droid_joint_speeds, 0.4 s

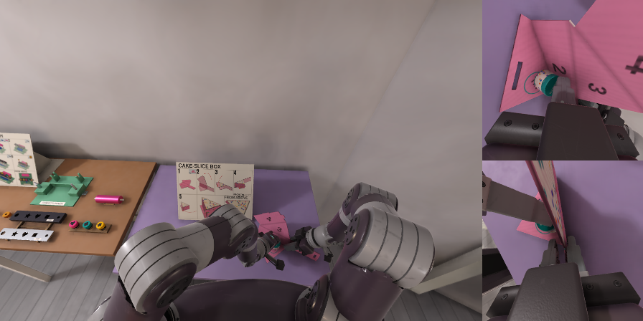R joints 32 32 79 64 67 36 -155, 333 -218 27, 17 54 -82, 85 -50 -16, 18. L joints -50 38 74 63 -4 -41 86, 348 -166 48, 44 -59 -68, 34 -59 73, 0. Torso joints 778. Base. Camera 18 -4 882, 69 -4 -73, -5 -100 0

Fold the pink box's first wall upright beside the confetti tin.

[-0.01, 0.11, -0.10, -0.05, -0.09, 0.04, 0.12, 0.81, 0.00, 0.00, 0.00, 0.00, 0.00, 0.00, 0.00, 1.00, 0.000, 0.000, 0.000, 0.000]
